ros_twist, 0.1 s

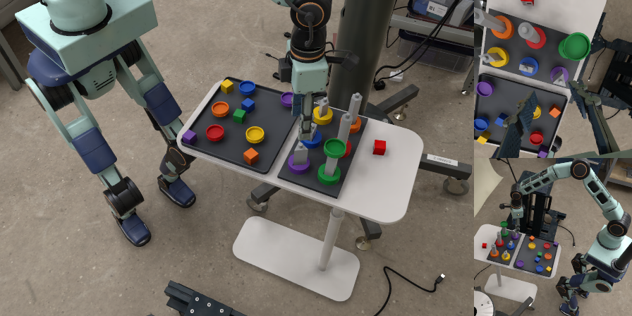R 576 177 858, 1 0 -100, 78 -63 1, 62. Base. Camera 933 -329 1519, -46 40 -79, 71 70 -6

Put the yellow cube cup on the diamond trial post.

twist: {linear: {x: -0.204, y: -0.025, z: -0.113}, angular: {x: 0.01, y: 0.00, z: 0.59}}
gripper: {position: 0.062}
cmd_vel: {linear: {x: 0.000, y: 0.000}, angular: {z: 0.00}}
